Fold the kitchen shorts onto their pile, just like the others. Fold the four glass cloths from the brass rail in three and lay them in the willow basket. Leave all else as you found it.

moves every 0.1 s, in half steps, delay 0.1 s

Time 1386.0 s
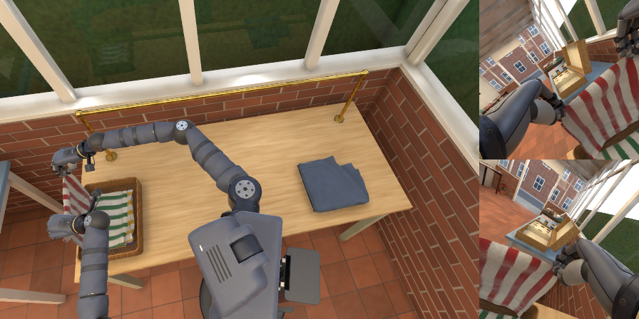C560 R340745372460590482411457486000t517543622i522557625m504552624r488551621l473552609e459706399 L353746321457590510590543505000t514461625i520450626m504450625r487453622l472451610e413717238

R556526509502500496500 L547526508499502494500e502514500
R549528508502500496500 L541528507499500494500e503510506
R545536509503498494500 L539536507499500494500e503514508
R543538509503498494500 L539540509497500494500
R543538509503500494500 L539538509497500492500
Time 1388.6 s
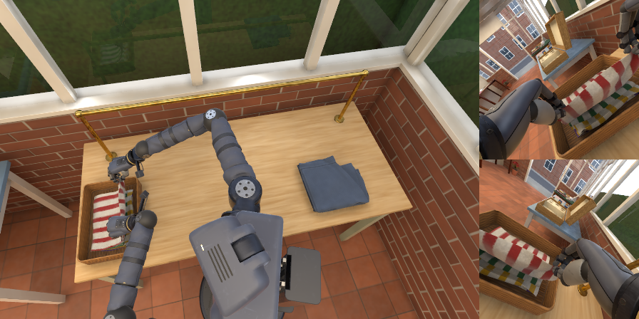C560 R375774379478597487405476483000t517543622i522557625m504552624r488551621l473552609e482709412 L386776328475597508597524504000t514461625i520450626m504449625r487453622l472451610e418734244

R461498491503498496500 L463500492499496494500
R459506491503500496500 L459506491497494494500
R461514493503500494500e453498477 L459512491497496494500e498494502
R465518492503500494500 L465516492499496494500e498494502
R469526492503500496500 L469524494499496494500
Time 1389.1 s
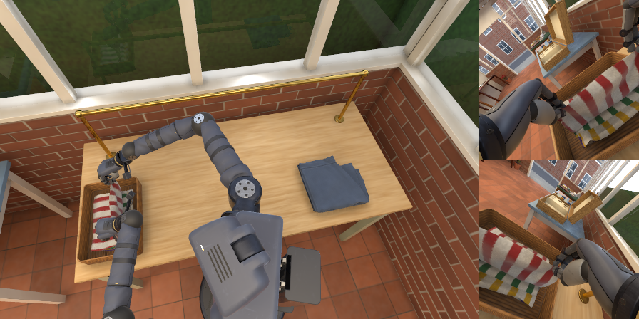C560 R365776377483598489404482481000t517543622i522557625m504552624r488551621l473552609e470709406 L376778326481598505598519508000t514461625i520450626m504449625r487453622l472451610e418732244

R473534493503500496500 L475532495501496494500
R477540497502500496500 L477536495502496496500
R477540497502500496500 L479536494502496496500
R479540496502500496500 L479536494500498496500
R479538494503500496500 L479534496499498494500
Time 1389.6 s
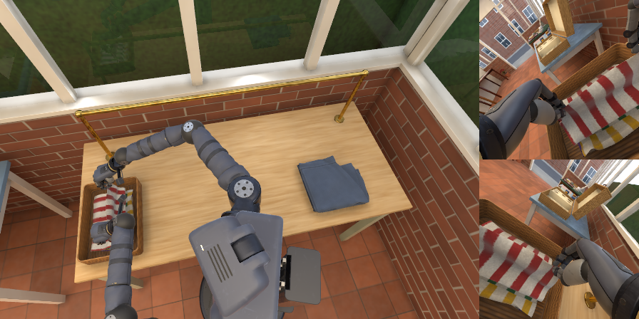C560 R358787376488599490403487481000t517543622i522557625m504552624r488551621l473552609e461715400 L369788325486599505598513511000t514461625i520450626m504449625r487453622l472451610e419736246

R479538494503500496500 L479536496499496494500
R479540494503500496500 L479536494500496496500
R479540494503500496500 L479536494500498496500
R477536495 L477534495500498496500
R475536495502500498500 L475534495500496496500
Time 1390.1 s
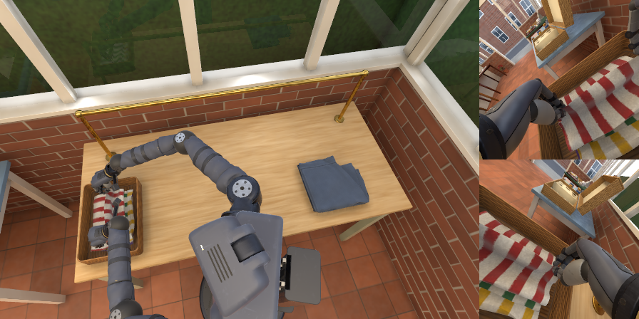C560 R353798375492599493402491480000t517543622i522557625m504552624r488551621l473552609e454723393 L363798323491600504599509514000t514461625i520450626m504449625r487453622l472451610e422739249

R473534495502500496500 L475534495500496496500
R473526495 L475528493
R473518495502500498500 L475520493502500498500
R477512495502500498500 L477510495502500498500
R483506494 L483504496
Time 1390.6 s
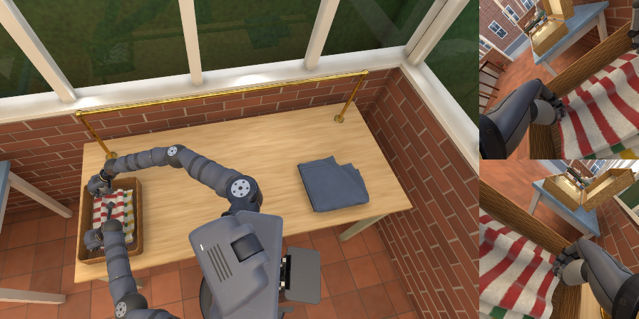C560 R346804373495600493402494480000t517543622i522557625m504552624r488551621l473552609e446730381 L357804322494600504599505515000t514461625i520450626m504449625r487453622l472451610e424740254

L492500499
R498500500 L498500498
hold
hold
hold
R498500500 L498500500
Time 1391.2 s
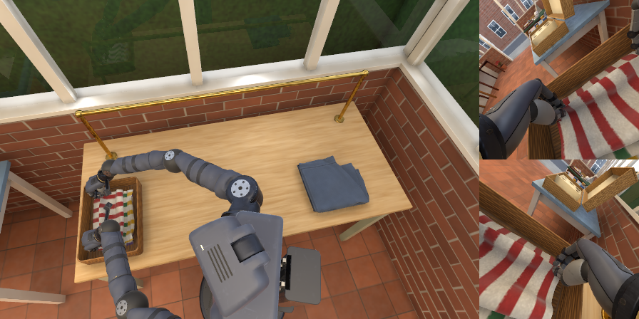C560 R345804373495600494402494480000t517543622i522557625m504552624r488551621l473552609e445731379 L356804322493600504599506515000t514461625i520450626m504449625r487453622l472451610e424740255

R496502500500500502500 L496502500500500502500
R494504499498500504500 L494502499498498504500
R492504497499500506500 L492504497499498506500
R490504497499500508500 L490504497499500508500
R488504497499500508500 L490506497499500508500
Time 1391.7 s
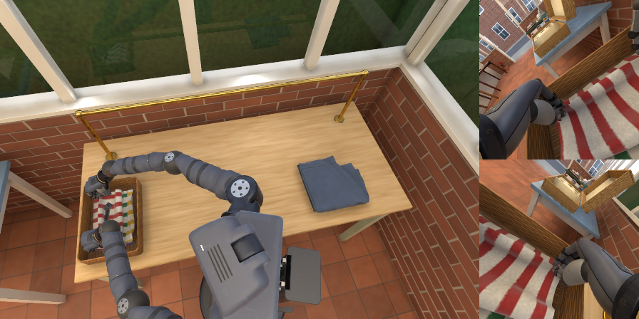C560 R343805373491599493403490480000t517543622i522557625m504552624r488551621l473552609e445733378 L354805321489599504598510516000t514461625i520450626m504449625r487453622l472451610e425740256

R489506495497500508500 L490506497499500508500
R489506495497500508500 L490506497499500508500
R490506499499502508500 L492506497499500508500
R492506499499502508500 L492506499499500508500
R496506498 L494506499
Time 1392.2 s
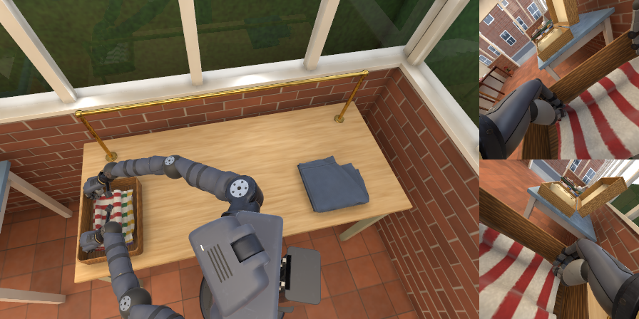C560 R340807372483598491404482481000t517543622i522557625m504552624r488551621l473552609e445736375 L351807321481598502597518516000t514461625i520450626m504450625r487453622l472451610e426741257

R496504498500500504500 L496504498498498504500
hold
R500500500
hold
hold
hold
